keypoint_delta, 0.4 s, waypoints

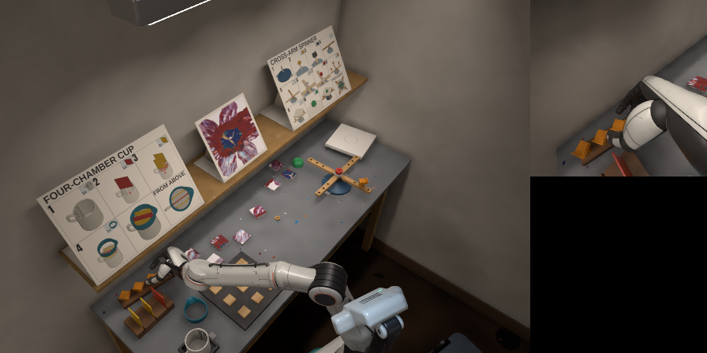R -408 1320 841, -75 66 -8, 0 13 99, 26, tips 21 33 177, 22 100 178, 9 62 105, -14 57 93, -30 55 84. Base. Camera 2202, 0 70 71, 100 0 0

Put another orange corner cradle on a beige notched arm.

R499501499500501506500499497t500500500i500500500m500500500r500500500l500500500 B500500500
